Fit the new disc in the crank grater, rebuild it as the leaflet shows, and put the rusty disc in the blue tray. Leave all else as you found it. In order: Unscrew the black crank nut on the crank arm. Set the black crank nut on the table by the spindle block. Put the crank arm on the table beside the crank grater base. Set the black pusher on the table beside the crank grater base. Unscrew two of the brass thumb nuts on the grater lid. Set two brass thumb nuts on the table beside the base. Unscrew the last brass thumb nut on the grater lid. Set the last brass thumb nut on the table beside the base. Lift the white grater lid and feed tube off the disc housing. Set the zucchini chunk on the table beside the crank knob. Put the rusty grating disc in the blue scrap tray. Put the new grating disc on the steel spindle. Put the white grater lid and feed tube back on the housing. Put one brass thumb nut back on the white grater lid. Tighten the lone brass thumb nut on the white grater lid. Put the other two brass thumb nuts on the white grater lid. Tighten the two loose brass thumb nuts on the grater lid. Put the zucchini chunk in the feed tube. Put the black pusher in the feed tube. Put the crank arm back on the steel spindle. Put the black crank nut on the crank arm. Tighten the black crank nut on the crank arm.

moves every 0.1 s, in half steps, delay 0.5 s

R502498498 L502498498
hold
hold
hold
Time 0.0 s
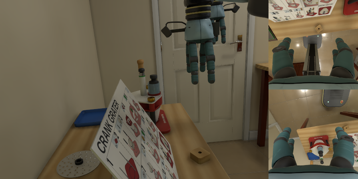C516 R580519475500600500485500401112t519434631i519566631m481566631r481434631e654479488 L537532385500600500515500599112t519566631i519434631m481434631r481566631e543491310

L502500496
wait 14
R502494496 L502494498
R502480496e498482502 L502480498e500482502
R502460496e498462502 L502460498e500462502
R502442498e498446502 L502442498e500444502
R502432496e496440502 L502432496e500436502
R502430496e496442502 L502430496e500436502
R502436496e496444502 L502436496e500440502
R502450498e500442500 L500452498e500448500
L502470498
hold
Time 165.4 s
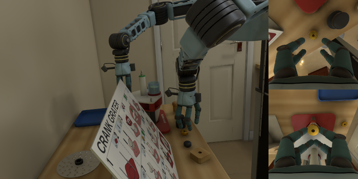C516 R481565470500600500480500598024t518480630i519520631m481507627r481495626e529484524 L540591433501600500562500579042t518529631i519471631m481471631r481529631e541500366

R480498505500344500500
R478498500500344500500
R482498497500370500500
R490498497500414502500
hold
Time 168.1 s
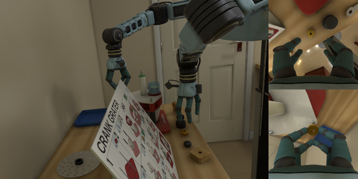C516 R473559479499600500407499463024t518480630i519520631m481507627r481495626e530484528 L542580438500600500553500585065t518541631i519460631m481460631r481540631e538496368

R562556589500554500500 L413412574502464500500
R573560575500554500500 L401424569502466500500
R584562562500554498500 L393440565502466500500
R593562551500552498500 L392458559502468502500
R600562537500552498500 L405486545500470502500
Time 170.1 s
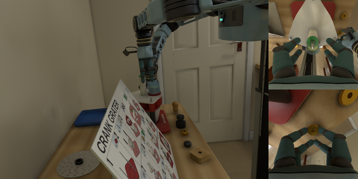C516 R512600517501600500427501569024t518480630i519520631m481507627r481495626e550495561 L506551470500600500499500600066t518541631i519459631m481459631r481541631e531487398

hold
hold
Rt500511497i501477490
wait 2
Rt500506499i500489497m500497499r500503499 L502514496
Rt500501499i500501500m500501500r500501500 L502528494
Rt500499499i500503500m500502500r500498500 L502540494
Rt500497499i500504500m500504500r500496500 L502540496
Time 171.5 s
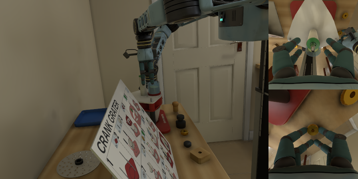C516 R512601517500600500427500568028t518477630i519522631m481509627r481494627e549495561 L506555469500600500499500600066t518541631i519459631m481459631r481541631e531489398

Rr500496501
R502494498
R502496498
hold
hold
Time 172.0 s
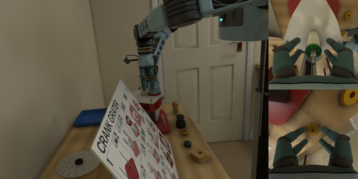C516 R512601517500600500427500569042t518471631i519529631m481526630r481474630e549495561 L506559470500600500499500600066t518541631i519459631m481459631r481541631e531491399

Lt500495500i500505500m500505500r500495500
hold
Lt500495500i500505500m500505500r500495500
Lt500495500i500505500m500505500r500495500
Lt500495500i500505500m500505500r500495500
Lt500495500i500505500m500505500r500495500
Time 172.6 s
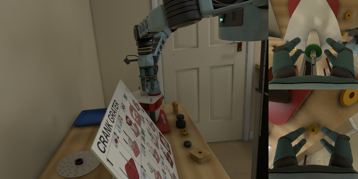C516 R512600517500600500427500569042t518471631i519529631m481528631r481471631e550495561 L506560470500600500499500600065t518541631i519459631m481459631r481541631e531491398

Lt500495500i500505500m500505500r500495500
Lt500495500i500505500m500505500r500495500
Lt500495500i500505500m500500501r500500501
Lt500495500i500505500m500499500r500501500
Lt500495500i500505500
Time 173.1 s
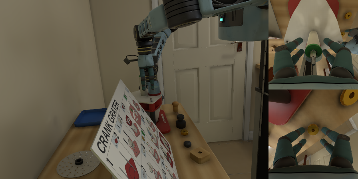C516 R512600517500600500427500568042t518471631i519529631m481528631r481471631e549495561 L506560470500600500499500600049t518533631i519467631m481467631r481533631e531491398

Lt500495500i500505500
Lt500495500i500505500
Lt500495500i500505500
Lt500495500i500505500
Lt501500500i500505500
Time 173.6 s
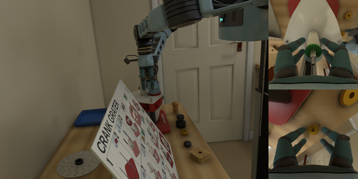C516 R512600517500600500427500568042t518471631i519529631m481528631r481471631e549495561 L506559470500600500499500600035t518525631i519474631m481468631r481532631e531491398

Lt500496498i500507498m500507499r500493499
Lt500487495i500519492m500520495r500480495
Lt500480491i500529485m500531490r500469490
Lt500481492i500527487m500528491r500471491
Lt500486495i500521491m500522494r500478494
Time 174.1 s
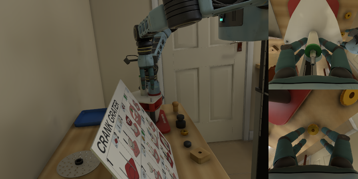C516 R512600517500600500427500569042t518471631i519529631m481528631r481471631e550495561 L506559470500600500499500600023t519520631i519480632m481468631r481532631e531491398

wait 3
L502496496
L502492496
L502488498
L502484498
L502484498
L502484498
L502482498t500485494i500523489m500524493r500476493
L502482498t500483493i500526487m500527491r500473491
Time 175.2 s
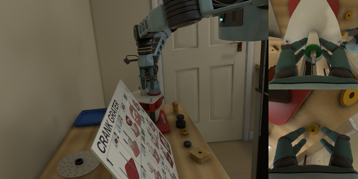C516 R512600517501600500427501569042t518471631i519529631m481528631r481471631e550495561 L506559469500600500499500600020t518518630i519482631m481470631r481530631e531490398

L502484498t500481492i500529486m500530490r500470490
L504486498t501480491i500530484m500532488r500469488
L504488498
Lr500469489
hold
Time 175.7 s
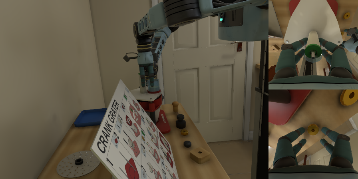C516 R512600517501600500427501568042t518471631i519529631m481528631r481471631e550495561 L505556470500600500499500600020t518518630i519482631m481470631r481530631e531489398

hold
hold
Rt500494500i500506500m500507501r500493500 L502476496
L502454496
Rm500505500 L502428496
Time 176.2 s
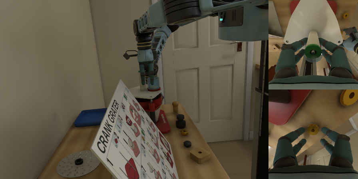C516 R512600517500600500427501568042t518471631i519529631m481528631r481471631e550495561 L506554470500600500499500600019t519518630i519482631m481470631r481529631e531488398

R502494498 L502414498
R502478498r500499500 L502406498
R502456498 L502402498
R513438491500508502500 L502402498
R525428480500516502500 L504406494
R545416459500528504500 L503418480
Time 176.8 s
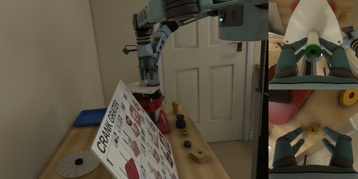C516 R512600517501600500427501568053t518466631i519534631m481535631r481465631e550495561 L506546469500600500499500600019t519518630i519482631m481470631r481529631e531484397

R560408438500538504500 L505430458
R568400419500544504500e502472504 L505444422
R567398406500548504500e487472491 L506454390
R553396395500550504500 L505464366
R540398389500550504500 L506470354
